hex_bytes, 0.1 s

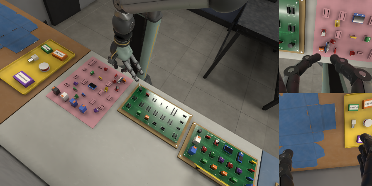R -621 395 743, 0 100 0, 82 0 -57, 126, tips 0 -75 145, 23 74 147, 0 74 147, -23 74 147. L -14 582 503, -2 100 -1, -88 -1 47, 17, tips 0 18 145, 23 -103 129, 0 -16 147, -23 -102 129. Base. Camera 728, 11 84 54, 99 -13 0

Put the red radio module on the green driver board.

7FE8057FF8008008000008008008008008008008008008008008008008388028067FC80A59DE1D800800800800800800800800800800800800800800800
